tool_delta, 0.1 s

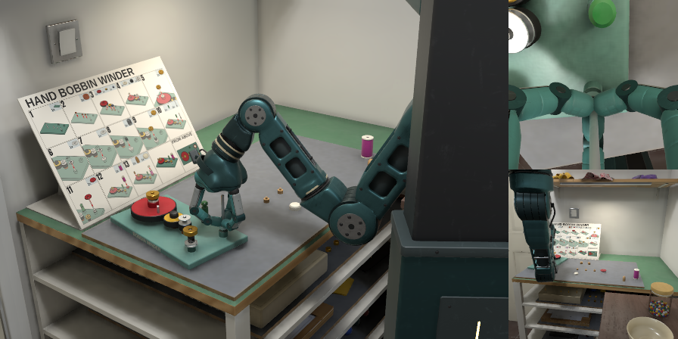R -74 618 1125, -1 100 1, 99 0 13, 1, tips 0 -8 135, 8 4 135, -8 5 135. Base. Camera 664, -1 40 91, 100 2 0

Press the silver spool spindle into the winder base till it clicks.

R500500514499500500515t500519483i475485473m524485474
